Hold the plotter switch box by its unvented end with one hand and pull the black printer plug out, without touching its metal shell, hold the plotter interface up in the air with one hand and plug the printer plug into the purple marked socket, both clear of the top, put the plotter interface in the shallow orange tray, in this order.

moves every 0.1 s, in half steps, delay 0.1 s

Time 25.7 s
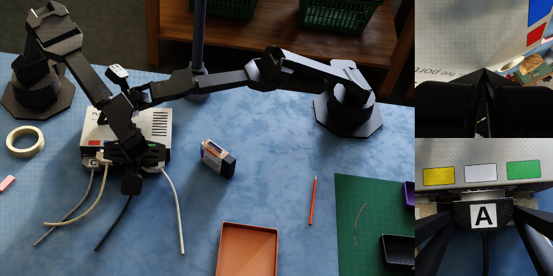C549 R466763452498591542600500504061 L437756478426567506452454425000

R507490502499500498490
R507490502499500498490
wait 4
R504476489488494495500 L518578530503506482500
R501466473479490494500 L516582549504508480500
R498468457475486495500 L516582555504510480500
R494474444478484495500
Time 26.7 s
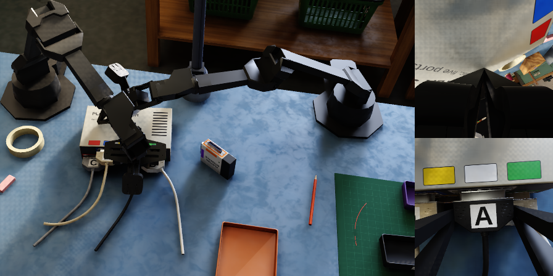C549 R466763452497592540600501506061 L436756480426567507452455425000

R491474440480486496500
R486474438
R481468438484508493500
R476464439485522492500
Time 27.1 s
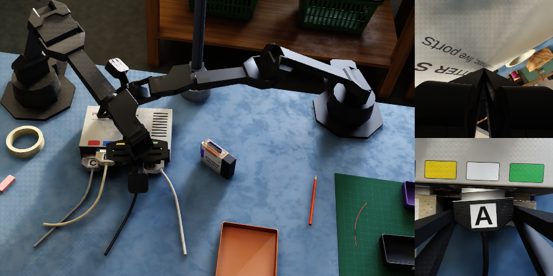C549 R466762450493593536599501515061 L436756485426567509450455426000

R474462438484534490500
R469462437484544490500
R469462437484546490500
R471462438484542490500
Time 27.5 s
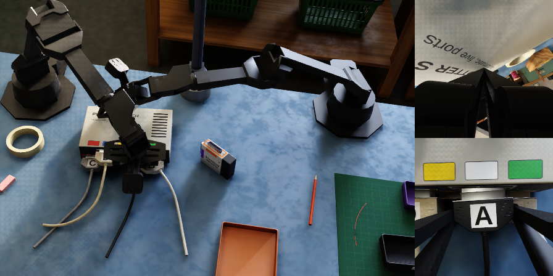C549 R465762450497593536600501505061 L436756485426567509450455426000

hold
R478464443485518492500
R486470444486502493500
R490474445488490495500
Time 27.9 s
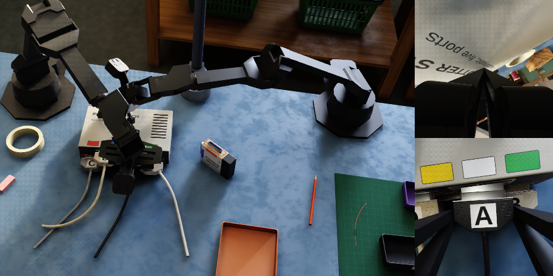C549 R465762448502594535600500494061 L436756485426567509450455426000

R495478460492486497500
hold
hold
hold
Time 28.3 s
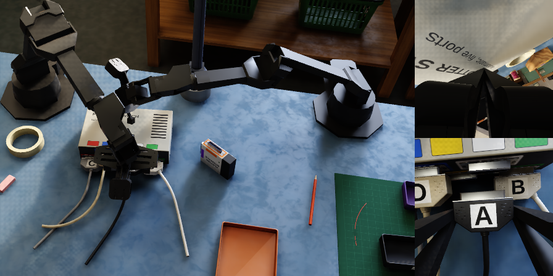C549 R462761442500595532600500499061 L436756485426567509450455426000

L512514474499496496540
L504454449497492508540
L513418444496492511540
L530394448495494510540
